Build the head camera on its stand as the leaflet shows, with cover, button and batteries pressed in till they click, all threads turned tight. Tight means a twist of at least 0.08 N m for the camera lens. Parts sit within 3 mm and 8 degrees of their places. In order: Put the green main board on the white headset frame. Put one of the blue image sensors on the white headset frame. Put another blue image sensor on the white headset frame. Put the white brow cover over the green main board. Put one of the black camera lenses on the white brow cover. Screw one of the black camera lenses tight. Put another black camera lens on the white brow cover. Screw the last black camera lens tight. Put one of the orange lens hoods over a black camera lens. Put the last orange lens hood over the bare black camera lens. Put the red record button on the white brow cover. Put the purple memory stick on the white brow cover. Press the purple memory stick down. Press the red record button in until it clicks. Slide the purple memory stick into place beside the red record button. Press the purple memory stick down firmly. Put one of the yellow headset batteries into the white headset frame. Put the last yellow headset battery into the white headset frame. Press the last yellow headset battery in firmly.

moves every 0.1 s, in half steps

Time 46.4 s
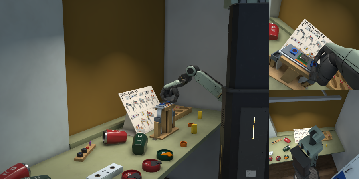C509 R555586669489599507416487553009t522536629i524573631m508554576r486551567e652573611

R499510502t502517492i503484491
R499506502t501506498i501494498
R499500502t500499500i500501500
hold
Rt500499500
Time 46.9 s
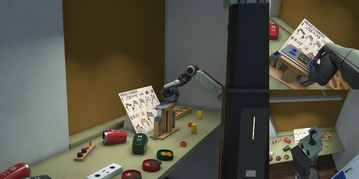C509 R555586670490599507416488553010t522535629i524574631m508554576r486551567e651573611

R500500500t500499500i500502500
Rt500496500i500503500
R498496499t500493500i499507500m500499504r500499504
R500492500m500499507r500499506
R500486500t500498500m500500507r500499506
R500482500t500502500m500500507r500499506
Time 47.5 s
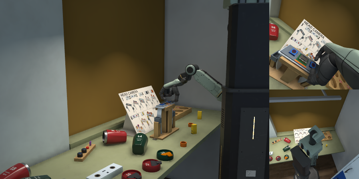C509 R555584670490599507416487553020t522528629i523581631m508553582r487550573e651573612

R500476500t500503500m500500506r500499506
R501472504m500500505r500499505
R503468519
R507466541
R512478568
